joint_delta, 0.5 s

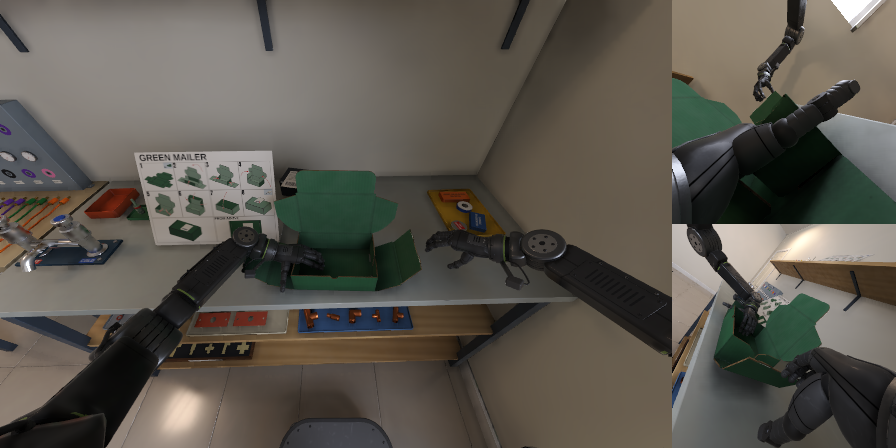R joints 23 72 -36 101 125 -40 -66, 489 -279 113, 22 34 -91, 50 77 41, 61, tips 12 4 105, 17 76 106, 3 78 105, -10 77 102, -24 78 90. L joints 38 28 -43 66 108 -70 -87, 520 85 7, 0 -45 -89, 3 89 -45, 62, tips 103 -15 37, 18 -89 104, 4 -90 105, -10 -90 102, -25 -87 86. Torso joints 781. Base. Head 0 45. Camera 133 -2 594, 71 0 -71, 0 -100 0

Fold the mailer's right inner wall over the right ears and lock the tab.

R406425552427579504334501t500499500i500501500m500499500r500500500l500500500 L495496502490504499489501t500500500i500500500m500500500r500499500l501500500 B500500500
